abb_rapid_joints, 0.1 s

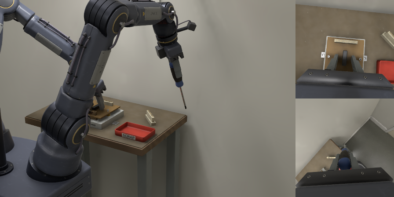R joints 3 8 2 91 -28 62 -134, 492 -327 243, 33 -9 -94, -64 -75 -15, 29. L joints -16 42 23 107 -67 48 82, 471 2 59, 38 1 -93, 0 -100 0, 42. Torso joints 490. Base. Camera -914 -1062 769, 80 48 -37, 52 -86 0
T_ROB_R: MoveAbsJ [2.8,8.3,1.7,91.3,-27.6,61.6,-133.7], vmax, fine, tool0;
T_ROB_R: g_MoveTo 28.9;
T_ROB_L: MoveAbsJ [-16.1,41.6,22.7,106.7,-67.3,47.8,82.3], vmax, fine, tool0;
T_ROB_L: g_MoveTo 41.6;
Set_torso [489.9];
Set_base [0.0,0.0,0.0];

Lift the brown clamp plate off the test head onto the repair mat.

T_ROB_R: g_MoveTo 0.0;
T_ROB_L: MoveAbsJ [-16.1,41.5,22.7,106.7,-67.2,47.9,82.3], vmax, fine, tool0;
T_ROB_L: g_MoveTo 4.2;
Set_base [-0.1,0.0,0.0];
